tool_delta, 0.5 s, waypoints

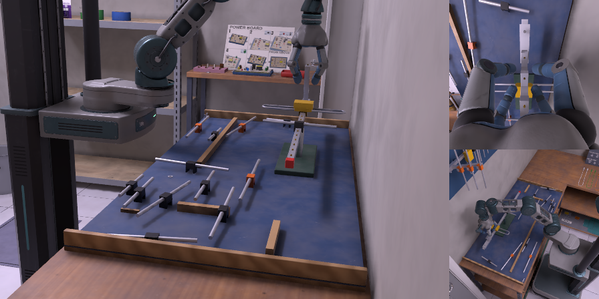R 260 234 1539, 0 100 0, 56 0 -83, 50, tips 0 -34 157, 35 0 157, 0 35 158, -35 0 158. Base. Camera 445, 1 29 96, 100 -3 0

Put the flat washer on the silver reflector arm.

R499485430500500501497t500503500i498500500m500497500r503500500 B500500500
